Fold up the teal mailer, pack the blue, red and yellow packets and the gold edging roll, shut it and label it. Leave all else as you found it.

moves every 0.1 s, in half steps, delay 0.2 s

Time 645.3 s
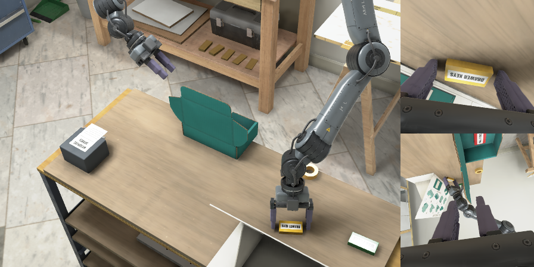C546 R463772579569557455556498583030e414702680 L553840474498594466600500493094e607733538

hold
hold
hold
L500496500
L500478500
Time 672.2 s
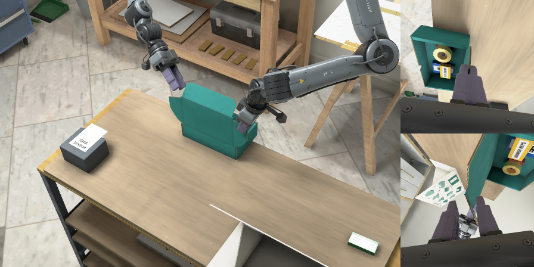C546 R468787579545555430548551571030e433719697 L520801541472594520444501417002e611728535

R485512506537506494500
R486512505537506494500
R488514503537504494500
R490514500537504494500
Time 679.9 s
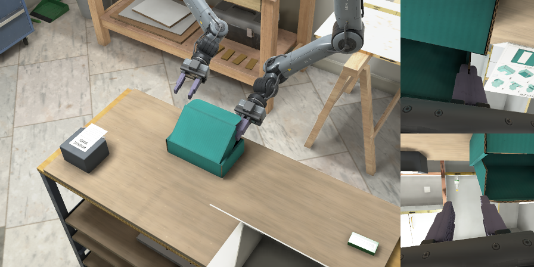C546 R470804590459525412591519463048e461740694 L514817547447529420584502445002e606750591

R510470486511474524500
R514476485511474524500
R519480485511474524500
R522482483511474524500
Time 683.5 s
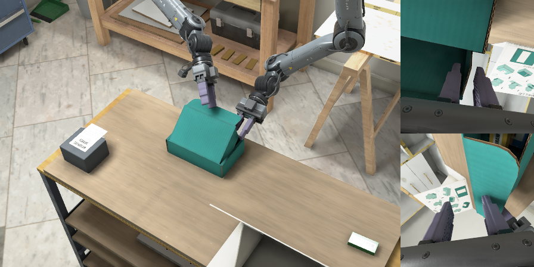C546 R494798567512552416536577553047e437732676 L516817550447529420584502445024e607750592

L541486486507512493500e567480457
L549482465511518488476e588466426
L538480450510524483500
L519482446512526482500
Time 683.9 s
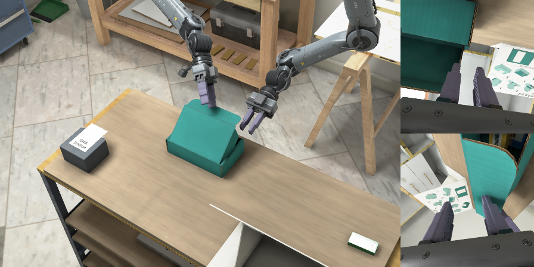C546 R494798567512553416536577553048e437732676 L525815552444535425580501440024e617747589

L501484441514528481500
L488486440514528478500
L477490445514528478500
L467494452514530478500
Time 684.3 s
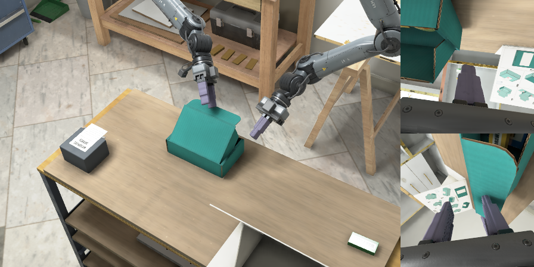C546 R494798567512553416536577553048e437732676 L528811540436550441567497425000e632737569

L458500463514530478500
L450506469515528480500
L443510476515528480500
L441510477514528478500
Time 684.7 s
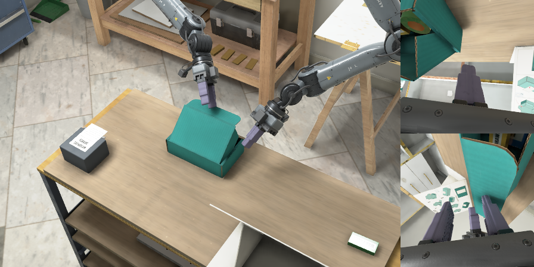C546 R494798567512553416536577553048e437732676 L520810530435566461548496413000e633728551

L439512478514530478500
L439512478516530477500e421502447
L440512480516528477500
L440512480514528478500
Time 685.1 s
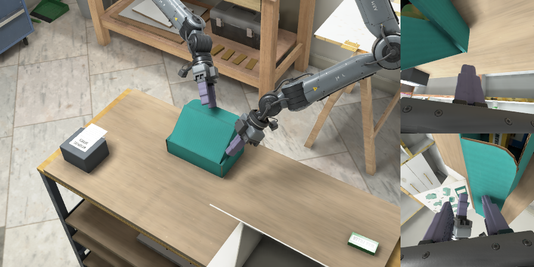C546 R494798567512553416536577553047e437732676 L507813525441578482528499404000e622728540

L442516489514528478500
L441518499514526481500
L436530519510522486500
L431544537507518493500
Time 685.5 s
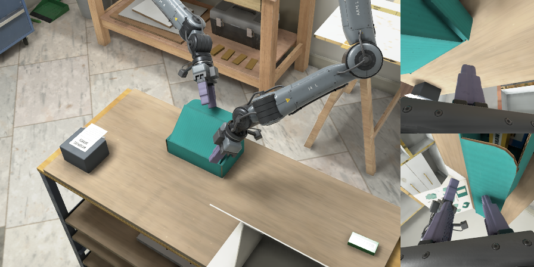C546 R494798567512553416536577553048e437732676 L494815521452588502508507401000e601729532

L427550549507516496500
L434548549507514496500
L453536541505510497500
L482524534501506497500
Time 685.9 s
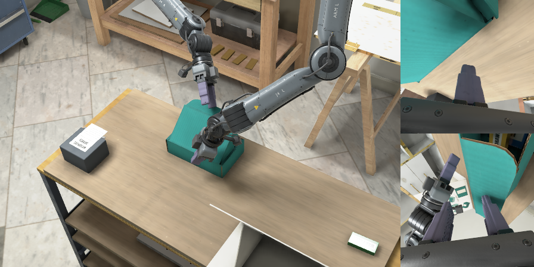C546 R494798567512552416536577553048e437732676 L479825530458590513495513401000e577731534

L505514528
L514510527500502500500
L510506515
L503502505
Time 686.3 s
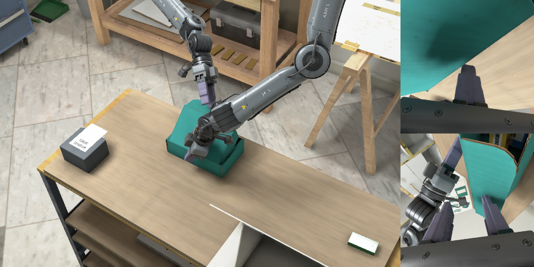C546 R494798567512553416536577553047e437732676 L475830537460590516491514401000e568732538

hold
hold
R500510500
R499520498
R498524497
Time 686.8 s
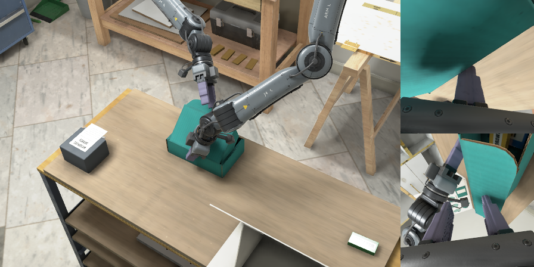C546 R494798567512553416536577553048e437732676 L476830538460590516491514401000e570733538

R496522493
R494524492
R494526492
R494526492500500500500
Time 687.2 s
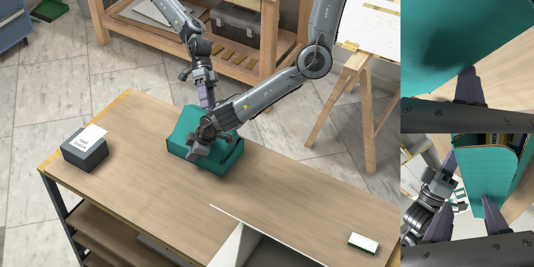C546 R493802566512553416536577553047e438733675 L476830538460590516491514401000e570733539

R493524490500500500488
R494526492 L502502503
R497528495e510508486
R501532502
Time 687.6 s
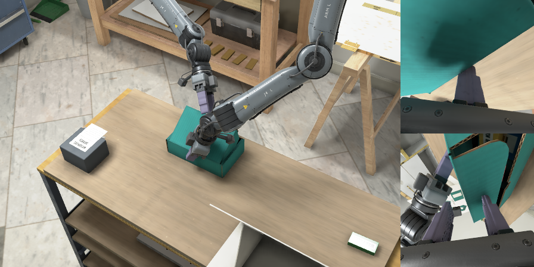C546 R493808566513553416536576554048e439735674 L476830538460590516491514401000e570733538

R503534505
R504534507
R503532505
R500520500
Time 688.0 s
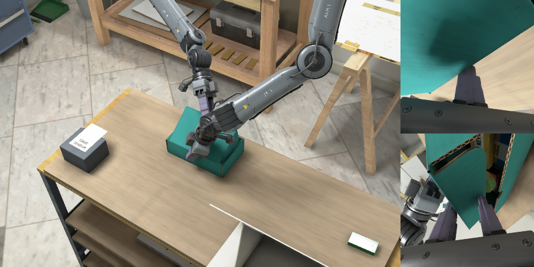C546 R493814566512553416536577553037e442736672 L476830538460590516491514401000e570733539

hold
R498502497
hold
R498500497500500500505 L502498503
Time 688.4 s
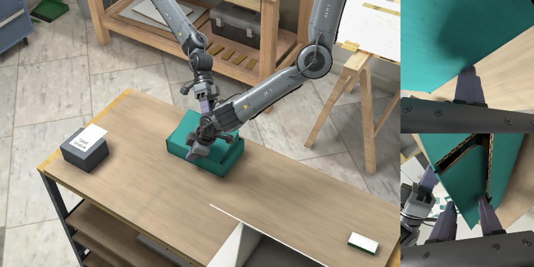C546 R494818567512553416536577553036e444738671 L476830538460590516491514401000e570733539

L499478498
L494454492
L496442493
L504444502e526488478
L523458523e540496485
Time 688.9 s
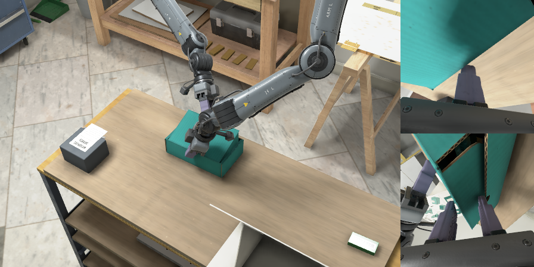C546 R494818567512553416536577553037e444738671 L475824537460590516491514401000e571732537

L539468543e556504493
L554474562
L562476569
L555482564
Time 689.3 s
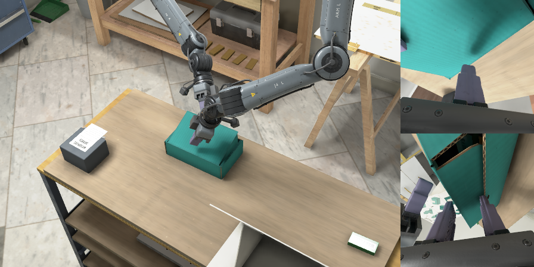C546 R494818567512553416536577553041e444738671 L481815543460590516491514401000e580731534

L542492551
L523514538
R498498501498500501509 L511532527
R498490511 L504538517
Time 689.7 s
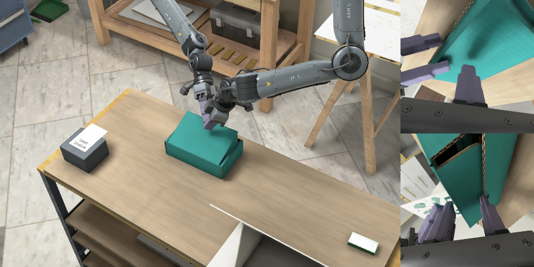C546 R494818567513553416536577553041e444738671 L492812556460590516491514401000e593733535

R500478524 L502534506
R499472544 L499532503
R497470556 L498532501
R497474553 L498532501
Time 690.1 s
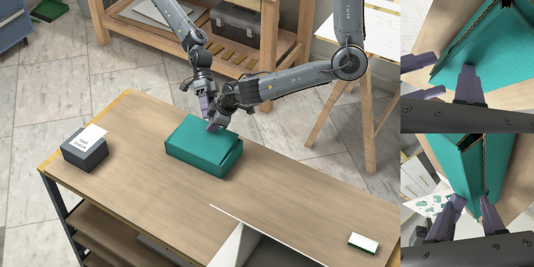C546 R494815570512552416536577553048e442737674 L493819559460590517491514401000e594735538

R499480542 L500528500
R499488523 L500518500
hold
hold
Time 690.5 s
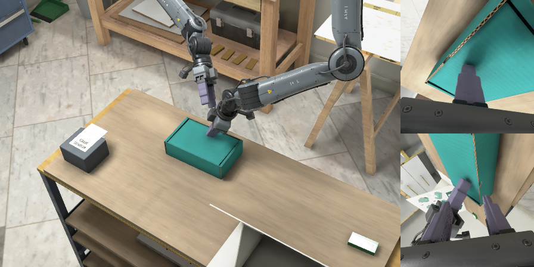C546 R493810581512552416536577553050e439732682 L493825559460590517491514401000e593737540

hold
R473496499498502504480 L500486500
R442492501493504507500 L499462498
R415486500488506511500e475476510 L491442487497504499500
R398486499485508513500e475472510 L485436474495510496500
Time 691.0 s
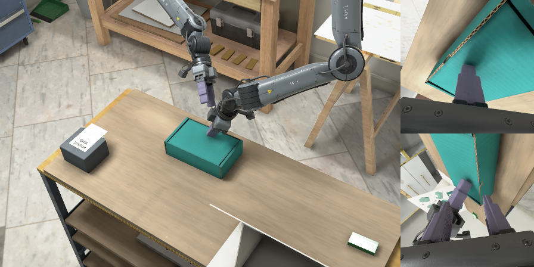C546 R491809581511552415535578552050e438731683 L494824559460590517491514401000e593736540

R390484498483508514500e479474512 L474434455490520492500
R391484499483508514500e482478512 L466436443486526490500
R391484499484508516500e484482508 L468444442486524490500
R392484498484508516500 L474456455488520493500
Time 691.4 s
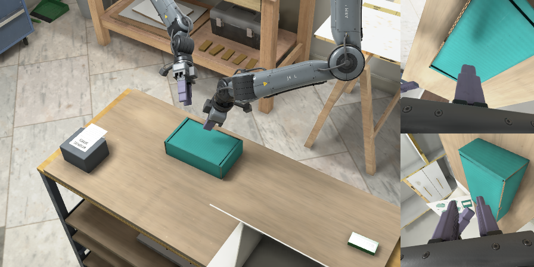C546 R470806581502543410530586542030e433725686 L490810554464592516483510402000e589732534

R393486500483506514500 L486476476494512495500
R395486501483506514500
R392484501484508516500
R393484500484508516500
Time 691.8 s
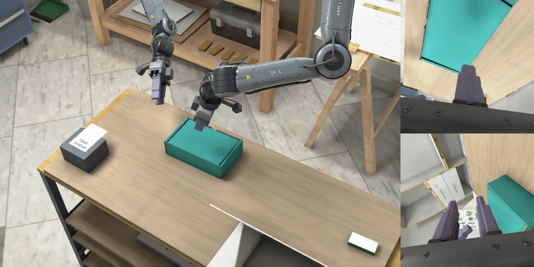C546 R446803581493531405522593529030e430722687 L485801544471595513469503405000e579726529

R393484500483508514500
R393484500483508514500
R393486500484508516500
R395486499486508515500
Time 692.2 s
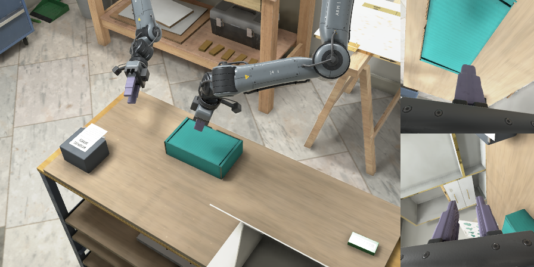C546 R422799581485518403512598516030e430722686 L485801544471595513469503405000e578726529

R411488500486508512500e511522466
R432490500488506508500
R464496500493504504500
R488498501
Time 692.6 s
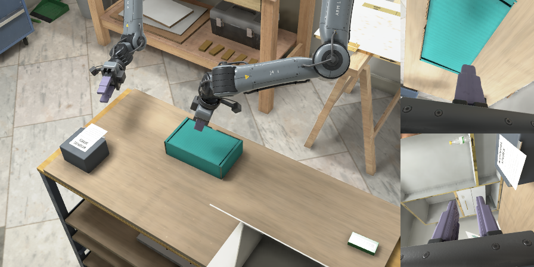C546 R400796581479505402502600504030e432726681 L485801544471595513469503405000e578726529

hold
R500500500
R500502500
R500510500e500510500 L500510500e501504494
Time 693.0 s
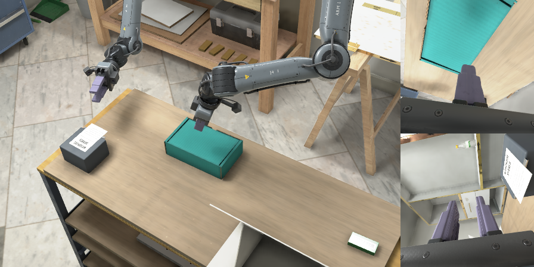C546 R396795581477501403500600501030e433728679 L485801544471595513469503405000e578726529

R500526500e498524501 L500526500e501520494
R502542499e500540500 L500540500e502538499
R500550500e505548497 L500548500e501546502
R500552500e507550496 L499552498e502546503
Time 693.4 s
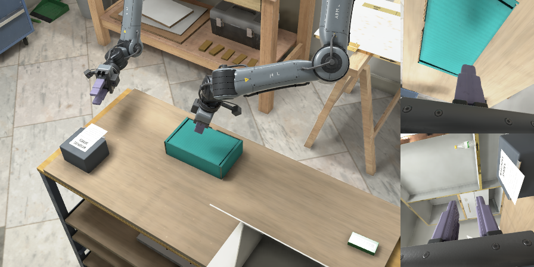C546 R396799581477501403500600501030e433731678 L485805544471595513469503405000e578728528

R500548500e505546497 L500548500e501544502
R500542500e502542499 L500544500e501542502
R500534500e493534504 L500534500e502538499
R500518500e488518511 L500518500e501528494
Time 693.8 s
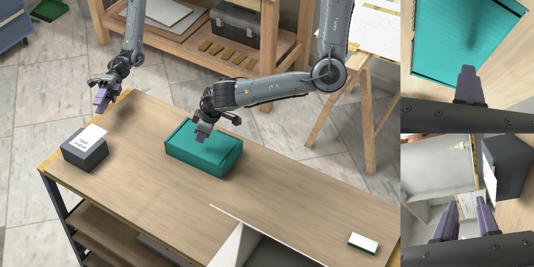C546 R396810581477501403500600501030e434742677 L485816544471595513469503405000e578738528

hold
L497498499
hold
hold
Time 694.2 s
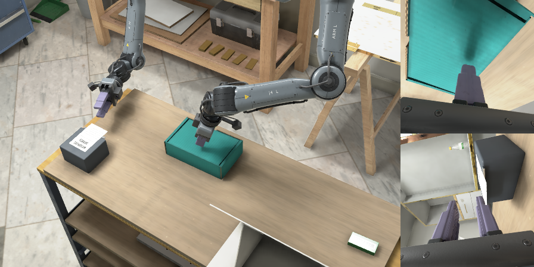C546 R396813581477501403500600501030e433747679 L485819544471595513469503405000e578744528

R497520495500498500500
R494538487500496500500 L500500500
R497542481500496500500
R497534478
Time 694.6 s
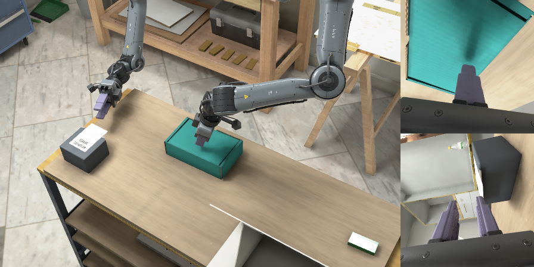C546 R395817580478501402500600501030e434748677 L485819544471595513469503405000e578744528

R494520473
R491508470
R493502468
R493500471
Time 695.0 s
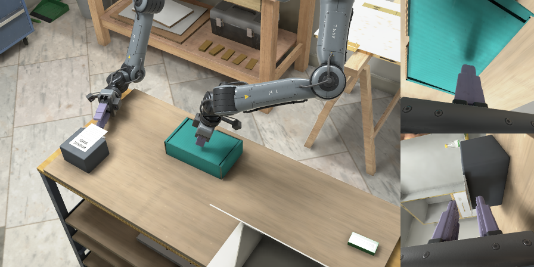C546 R394823575480501402500600501030e441755666 L485819544471595513469503405000e578744528

R496502483
R498502494
hold
R500500500500500500470
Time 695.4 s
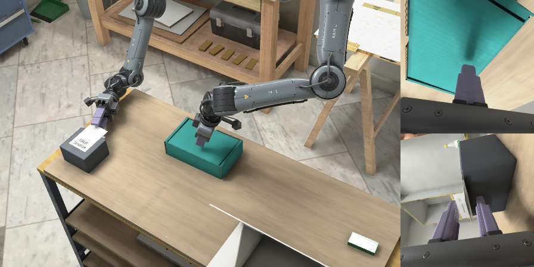C546 R393823570479501402500600501030e443757661 L485819544471595513469503405000e578744528

hold
hold
hold
hold
hold
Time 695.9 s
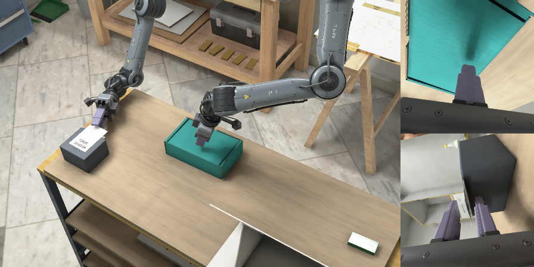C546 R393823570479501402500600501019e443757661 L485819544471595513469503405000e578744528

R500498500
R501486502
R503476505
R503482505
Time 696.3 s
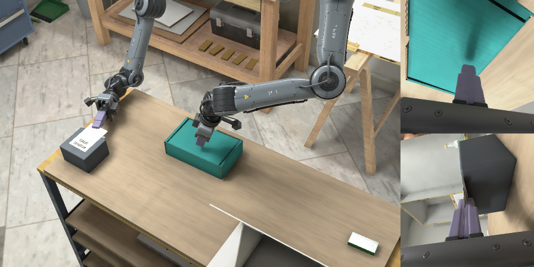C546 R393823570479501402500600501000e443757661 L485819544471595513469503405000e578744528

hold
R502500499
hold
hold
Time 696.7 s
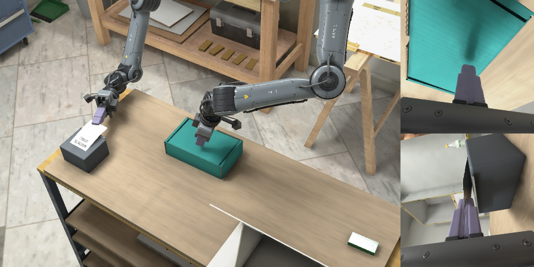C546 R393819571479502402500600502000e438753666 L485819544471595513469504405000e578744528

R500490500e497488499 L500490500e501490502
R500472500e497470499 L500474500e503474501
R497458499e497458502 L499460498e502460499
R500454500e495454506 L500454500e502458499
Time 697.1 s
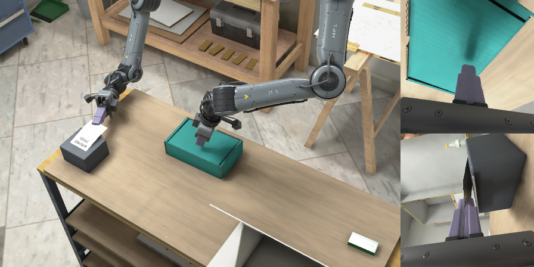C546 R394819571480502402500600502000e438752666 L485818544471595513469504405000e578743528

R501458502e493456504 L500456500e502460499
R500468500e502464496 L500468500e501464502
R500484500e510480490 L500484500e502476503
Re508494494 Le501490502
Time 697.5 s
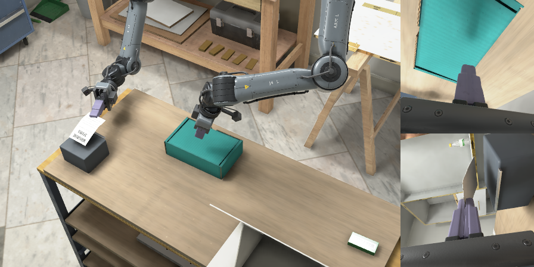C546 R393809571479502402500600502000e437743667 L485809544471595513469503405000e578734528

hold
hold
hold
R528500503
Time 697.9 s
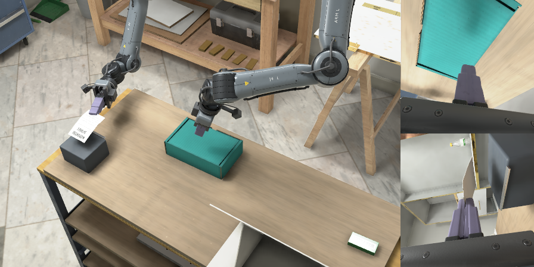C546 R394807571480502402500600502000e438741666 L485807544471595513469504405000e578731528

R560502510502498499500
R588506515
R602506518
R611506517502500499500
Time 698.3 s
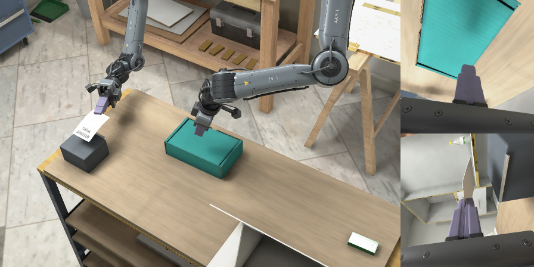C546 R400807572480502402501600502000e437740670 L485807544471595513469503405000e578731528

R610506520
R607506519
R611508517500498500500
R611506517
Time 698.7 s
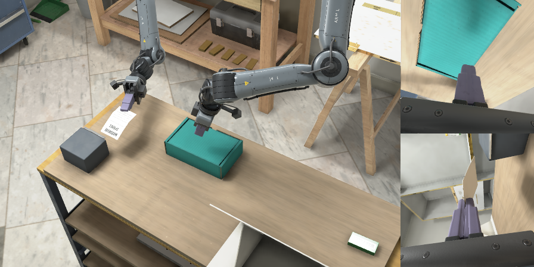C546 R423808576480504402501600504000e439739678 L485807544471595513469504405000e578731528

R608506516502498499500e528514505
R609506515e530518501
R607506507
R603512488501500497500
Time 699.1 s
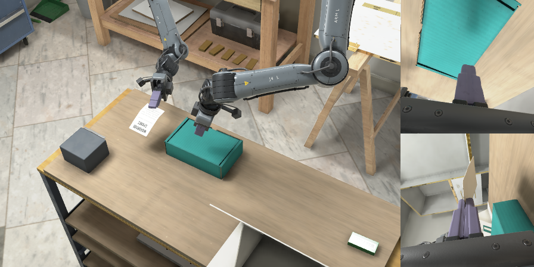C546 R447810580481505402501600505000e444742681 L485807544471595513469504405000e578731528

R597514465
R593516449502500499500
R590516444
R576514451
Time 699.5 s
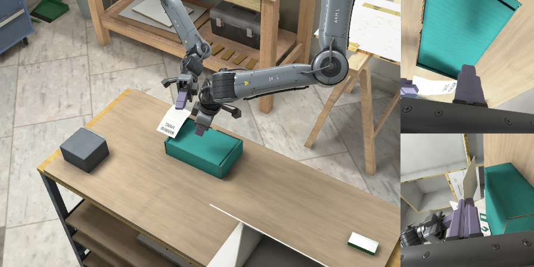C546 R470812577481505402503600505000e455749678 L485807544471595513469503405000e578731528

R559512462502500499500e543516464
R533508480
hold
hold
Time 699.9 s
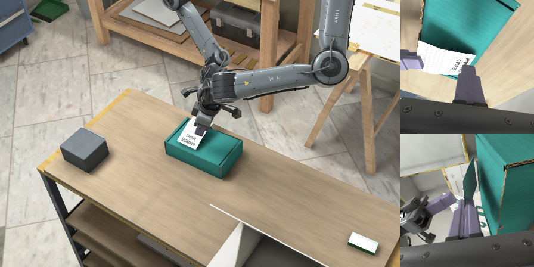C546 R486815566481506402503600506000e468754670 L485807544471595513469503405000e578731528

hold
R500510500502498499500 L492516503496504493500
R498522501 L480534506492508484500
R496526501502498499500 L471544510489510476500
